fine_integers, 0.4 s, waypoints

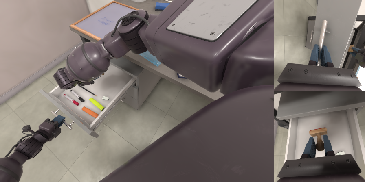R 784 -45 148, 40 -65 -65, -88 -48 -6, 26. L 693 229 28, 64 -56 -53, 22 -52 82, 12. Camera 325 -36 635, 43 -27 -86, -53 -85 0
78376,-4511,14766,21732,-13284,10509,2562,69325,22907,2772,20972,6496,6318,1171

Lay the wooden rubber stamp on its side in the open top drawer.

80159,-6114,6143,21598,-11736,11316,0,69636,23121,2771,20962,6584,6342,0
